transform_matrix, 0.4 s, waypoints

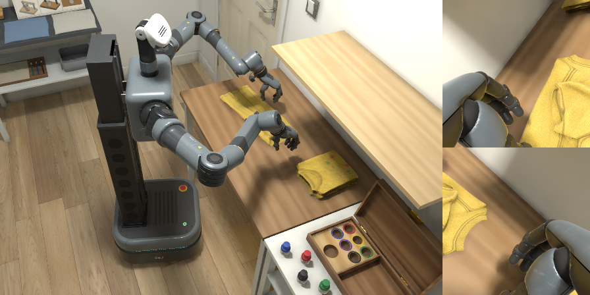R 578 -152 104, -2 -1 -100, 93 38 -3, 35, tips 17 21 123, 26 72 125, 6 73 124, -15 73 121. L 583 166 96, -4 -2 -100, -98 18 3, 35, tips 17 -21 124, 26 -73 125, 6 -72 125, -15 -73 121. Base. Camera 165 -1277 1300, 9 68 -72, 99 -10 3
right matrix: -0.377 0.926 -0.022 0.578 0.926 0.376 -0.015 -0.152 -0.005 -0.026 -1.000 0.104; gripper: 0.035; thumb: 0.017 0.021 0.123; index: 0.026 0.072 0.125; middle: 0.006 0.073 0.124; ring: -0.015 0.073 0.121
left matrix: -0.175 -0.984 -0.037 0.583 -0.984 0.176 -0.024 0.166 0.030 0.032 -0.999 0.096; gripper: 0.035; thumb: 0.017 -0.021 0.124; index: 0.026 -0.073 0.125; middle: 0.006 -0.072 0.125; ring: -0.015 -0.073 0.121
base: 0.000 0.000 0.000

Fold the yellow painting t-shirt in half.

right matrix: -0.738 0.675 -0.022 0.512 0.675 0.737 -0.036 -0.016 -0.009 -0.041 -0.999 0.112; index: 0.026 0.073 0.125; middle: 0.006 0.072 0.124
left matrix: -0.585 -0.811 0.024 0.528 -0.810 0.583 -0.057 0.287 0.032 -0.053 -0.998 0.089; index: 0.026 -0.072 0.125; middle: 0.006 -0.073 0.125
